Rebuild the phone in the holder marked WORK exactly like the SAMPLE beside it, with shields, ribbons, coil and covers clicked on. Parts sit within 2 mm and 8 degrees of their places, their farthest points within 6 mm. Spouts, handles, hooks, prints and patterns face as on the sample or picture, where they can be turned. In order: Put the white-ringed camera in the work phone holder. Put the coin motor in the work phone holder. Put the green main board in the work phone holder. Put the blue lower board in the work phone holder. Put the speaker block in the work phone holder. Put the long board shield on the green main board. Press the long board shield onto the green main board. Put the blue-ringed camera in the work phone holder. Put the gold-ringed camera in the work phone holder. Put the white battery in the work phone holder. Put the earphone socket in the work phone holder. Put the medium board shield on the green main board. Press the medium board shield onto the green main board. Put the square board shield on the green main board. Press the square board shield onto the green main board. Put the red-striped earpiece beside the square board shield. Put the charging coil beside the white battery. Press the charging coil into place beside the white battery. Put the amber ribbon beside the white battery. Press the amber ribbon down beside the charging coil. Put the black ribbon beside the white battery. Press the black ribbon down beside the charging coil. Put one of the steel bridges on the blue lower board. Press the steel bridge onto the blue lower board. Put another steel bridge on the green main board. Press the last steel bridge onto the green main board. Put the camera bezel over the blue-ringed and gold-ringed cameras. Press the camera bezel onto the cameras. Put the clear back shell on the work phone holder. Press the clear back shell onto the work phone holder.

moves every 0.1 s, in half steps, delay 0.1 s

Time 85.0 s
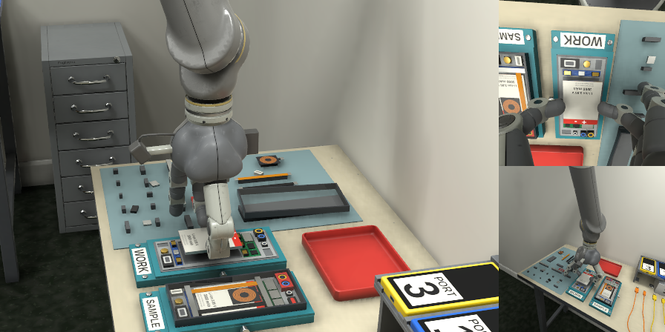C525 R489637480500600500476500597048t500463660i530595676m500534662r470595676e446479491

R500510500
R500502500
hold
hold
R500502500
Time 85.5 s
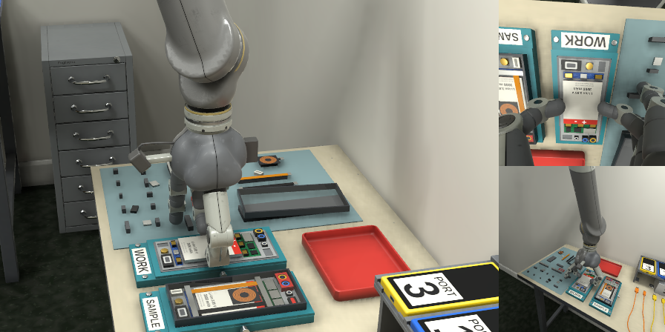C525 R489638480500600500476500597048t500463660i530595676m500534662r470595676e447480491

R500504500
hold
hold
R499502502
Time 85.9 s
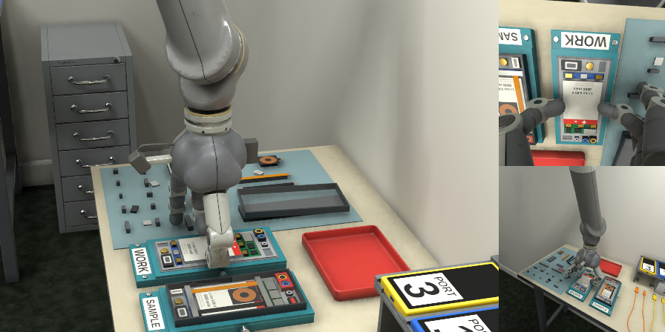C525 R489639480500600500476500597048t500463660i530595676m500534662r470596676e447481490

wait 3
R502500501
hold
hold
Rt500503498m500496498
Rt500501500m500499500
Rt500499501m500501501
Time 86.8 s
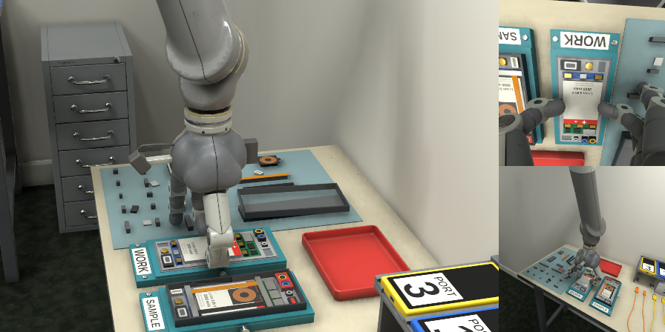C525 R489639480500600500475500597048t500463660i530595676m500534662r470595676e447481490

R502496501m500501502
R502492501t500499501m500501501
R500490500t500499501
R498492499i500507497r500507496
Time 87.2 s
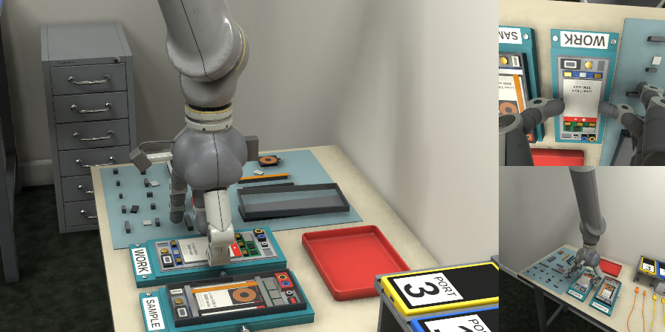C525 R489637480500600500476500597050t500462661i530595676m500535663r470595676e447480491

R500494500i500517491m500501500r500517491
Ri500521487r500517490
R500500500i500517488r500516489
Ri500513490m500501500r500514490
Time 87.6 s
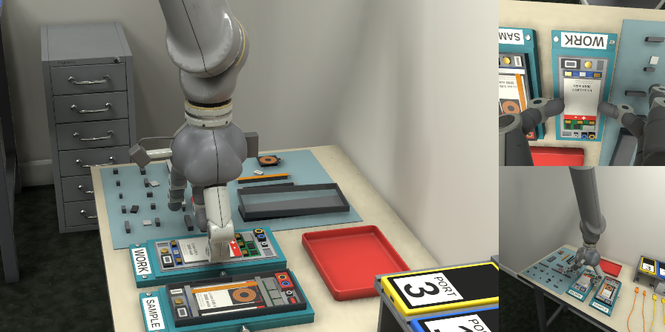C525 R489637480500600500476500597051t500462662i530617663m500536663r470615664e446479491

R500498500t500498502i500509493m500505506r500511492
R500488500t500492511m500509513r500507495
R500476503t500491512i500502498m500508512
R501462508i500502498r500501499
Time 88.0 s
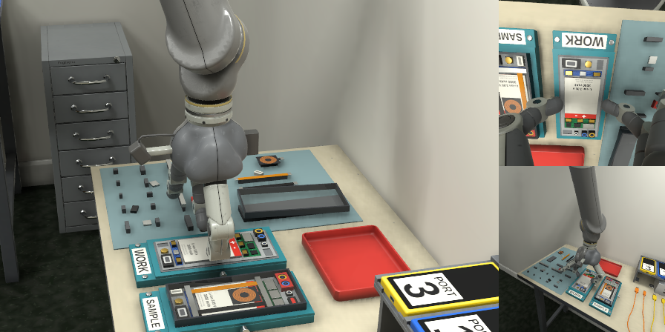C525 R489633480500600500476500597069t500454672i530622659m500545675r470624658e445477492

R505454522502502501500
R513464550504504501500i500503497
R519478576504506501500
R522490592506508502500
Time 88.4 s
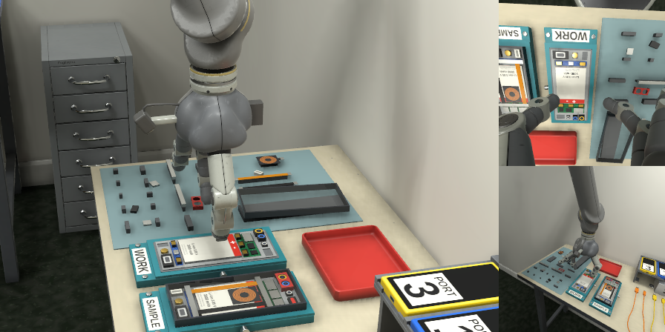C525 R492626493499600503479497598071t500451675i530622660m500545676r470624657e443471497

R522496597509510502500i500504496
R521500596509508502500e509508545
R522500595507508501500e510510547
R524500599508510499500e508512541
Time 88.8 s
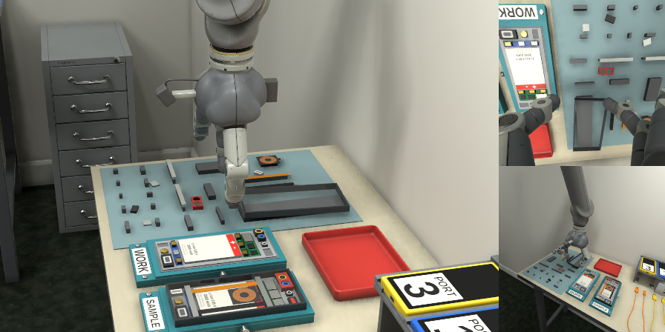C525 R497626515499600509487491599070t500452674i530622659m500545676r470624657e445473507

R522502597510510501500e507514538
R522500595510510501500
R522500595508508499500
R522500595508508499500
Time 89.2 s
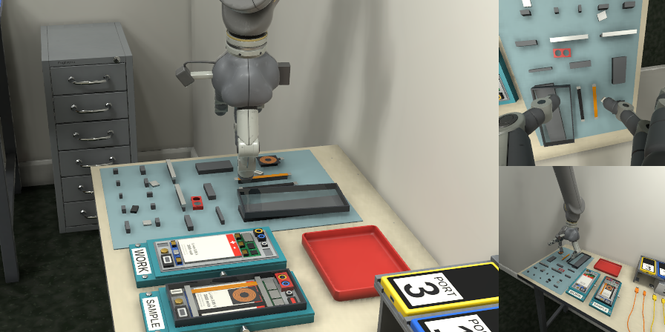C525 R501626534499599515493485599070t500452674i530622659m500545676r470624657e447476516

R522502592510510501500
R518504581510510501500
R516510565508508499500
R511518552506506500500
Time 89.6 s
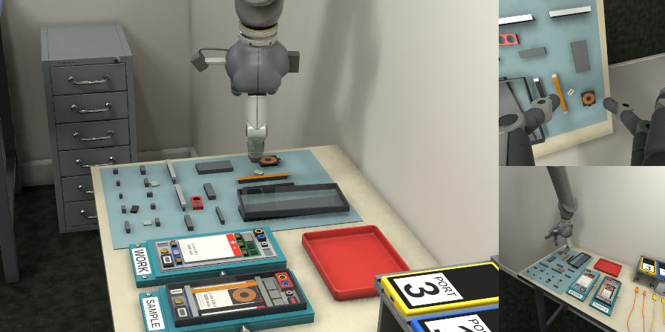C525 R506627552500598521500479598070t500452674i530622659m500545676r470624657e448480523

R509524536
R504524519
R502518507501500498500
R498510499
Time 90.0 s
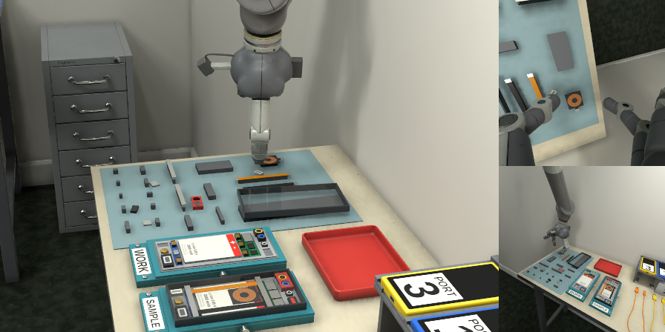C525 R507632557500598522502478598070t500452674i530622659m500545676r470624657e450485525

R500502497
hold
hold
R500506500
R500512500
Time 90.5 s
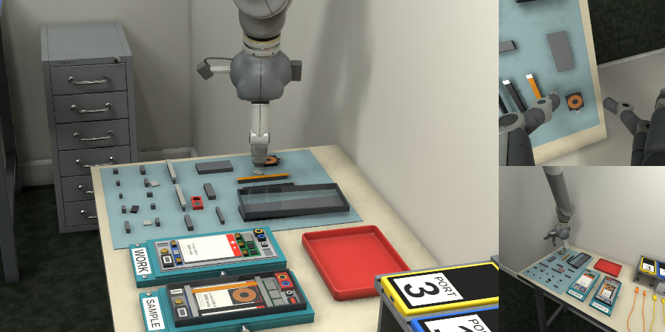C525 R507633557500598522502478597070t500452674i530622659m500545676r470624657e450486525

R500514500
R500512500
R493506499
R484502500
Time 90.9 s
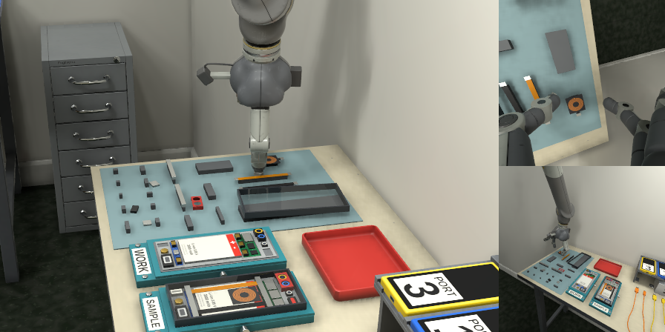C525 R506635557500598522502478598069t500453674i530622659m500545676r470624657e451487525

R477502502
R473502501t500499501
R473502501
R473502501
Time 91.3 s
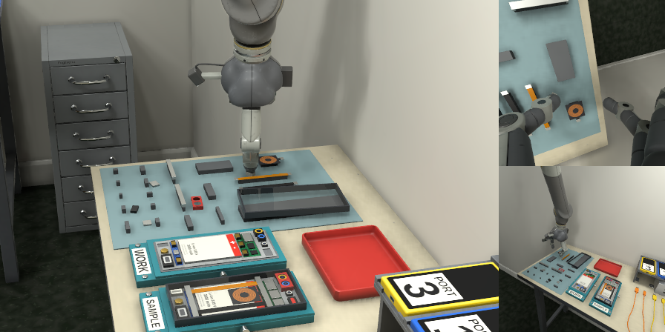C525 R501635557501598522501478598069t500453674i530622659m500545676r470624657e450485524

R476502501
R480502502t500498500
R489496501
R497490500
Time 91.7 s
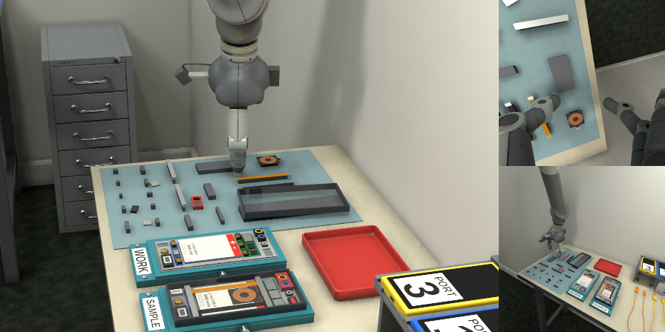C525 R497635557501598522501478598070t500452675i530622659m500545676r470624657e449483524

R500486500
R500488500t500501500
R500492500t500501500
hold
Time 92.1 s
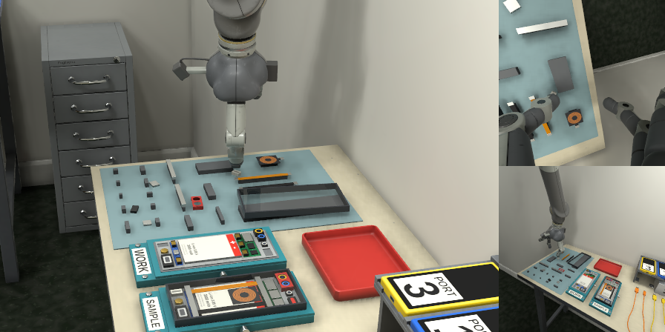C525 R497632557500598522502478597070t500452674i530622659m500545676r470624657e448481524

hold
hold
R501492498500506500500t500506492i500503497m500492487
R501486496497512500500t500511486m500488483
R501484490492520501500t500511485m500489487
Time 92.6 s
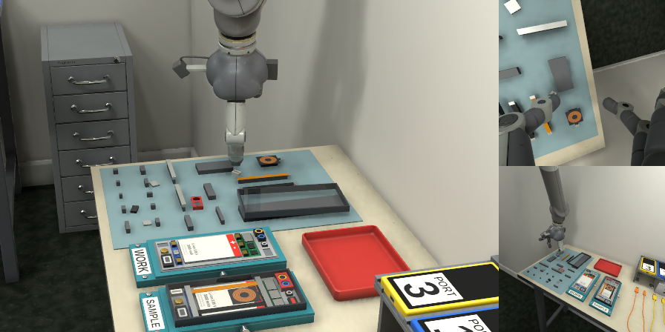C525 R497631557501598521506479597055t500458668i530621660m500537666r470624657e447479524

R499488486489526501500t500509489i500503497m500490494
R499494483489530501500m500490499
R498496480489530504500t500503498m500487499
R500498479489530504500t500502501m500488500e485498552
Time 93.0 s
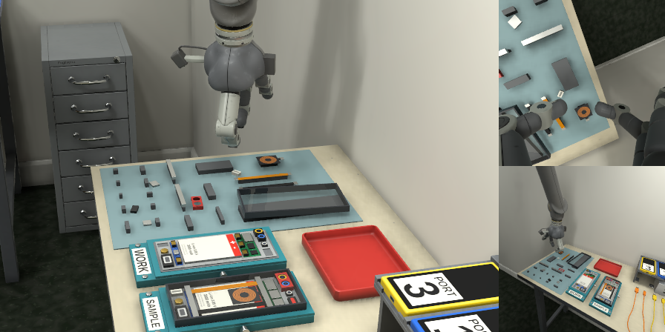C525 R497629553504599514525486596035t500468656i530621661m500526660r470624657e444476533

R500500482489530504500t500505502m500495500e486504554
R500504482488530505500t500510501m500495500e488510548
R501506483488530505500t500512500
R500510484490526505500t500504500m500499500
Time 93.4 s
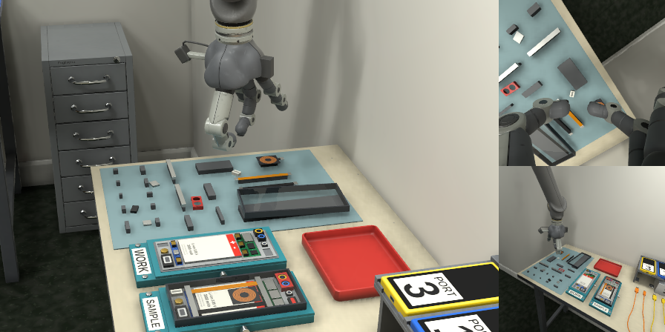C525 R497630548502600504550496587018t500476658i530621661m500516660r470624657e442478543

R499514486492520504500t500504497i500502498m500490495r500498502
R499518489496512502500t500501500i500504496m500499500r500500499
R501520493t500504500
R500522494t500504501r500501499
